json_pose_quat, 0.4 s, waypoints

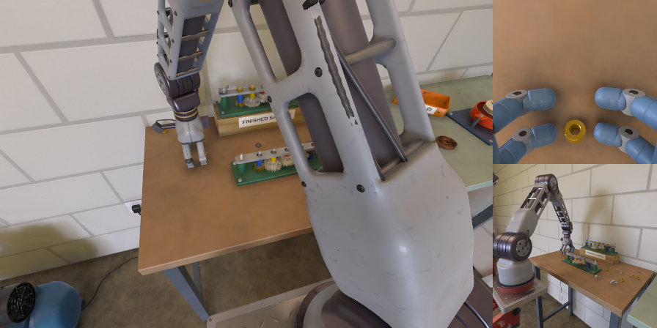R 805 187 5, 1 -1 -100, 100 -3 1, 33, tips 18 -24 131, 18 25 131, -18 25 130, -18 -25 131. Base. Head -15 48. Camera 300 169 497, 65 -18 -74, -26 -97 0
{"arm": {"position": [0.805, 0.187, 0.005], "rotation": [0.004, 0.716, 0.698, 0.001], "gripper": 0.033, "thumb": [0.018, -0.024, 0.131], "index": [0.018, 0.025, 0.131], "middle": [-0.018, 0.025, 0.130], "ring": [-0.018, -0.025, 0.131]}, "base": [0.000, 0.000, 0.000], "head": [-0.265, 0.829]}

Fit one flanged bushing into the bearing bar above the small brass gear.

{"arm": {"position": [0.804, 0.185, 0.000], "rotation": [0.002, 0.719, 0.695, -0.001], "gripper": 0.010, "thumb": [0.018, -0.013, 0.131], "index": [0.018, 0.014, 0.131], "middle": [-0.018, 0.014, 0.131], "ring": [-0.018, -0.013, 0.131]}}
